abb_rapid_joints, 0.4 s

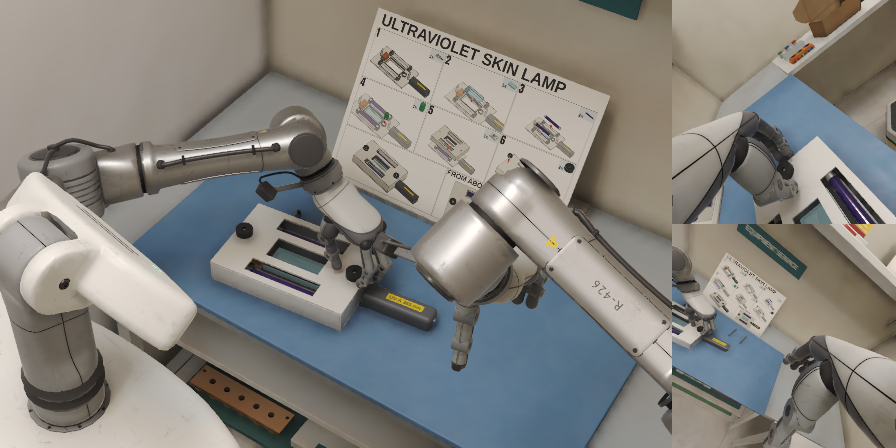R joints 73 64 -39 130 -109 102 -107, 488 -169 368, 0 0 -100, 100 0 0, 104, tips 9 -10 133, 25 112 135, 7 113 135, -11 113 131. L joints 53 40 -49 80 92 -67 -50, 689 152 76, 0 0 -100, -6 100 0, 36, tips 14 -25 134, 26 -76 135, 7 -79 135, -11 -45 67. Torso joints 816. Base. Camera -280 -514 1315, 58 42 -70, 60 -80 2
T_ROB_R: MoveAbsJ [72.9,64.4,-39.2,129.8,-108.8,101.7,-106.6], vmax, fine, tool0;
T_ROB_R: g_MoveTo 103.7;
T_ROB_R: Set_thumb [8.8,-10.0,133.1];
T_ROB_R: Set_index [24.9,112.3,134.9];
T_ROB_R: Set_middle [6.5,112.7,135.3];
T_ROB_R: Set_ring [-11.4,113.1,131.3];
T_ROB_L: MoveAbsJ [53.0,40.4,-49.2,80.5,92.1,-66.9,-49.8], vmax, fine, tool0;
T_ROB_L: g_MoveTo 35.9;
T_ROB_L: Set_thumb [14.4,-25.2,134.3];
T_ROB_L: Set_index [25.7,-75.7,135.3];
T_ROB_L: Set_middle [6.6,-78.9,135.4];
T_ROB_L: Set_ring [-10.8,-44.8,67.4];
Set_torso [816.0];
Set_base [0.0,0.0,0.0];

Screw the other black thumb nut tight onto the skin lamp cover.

T_ROB_L: MoveAbsJ [52.6,47.1,-47.4,97.9,91.7,-68.8,-37.8], vmax, fine, tool0;
T_ROB_L: g_MoveTo 59.9;
T_ROB_L: Set_thumb [12.1,-13.3,134.3];
T_ROB_L: Set_index [25.6,-89.1,135.0];
T_ROB_L: Set_middle [6.5,-90.1,135.3];
T_ROB_L: Set_ring [-10.8,-43.8,71.4];
Set_base [0.0,-0.1,0.0];
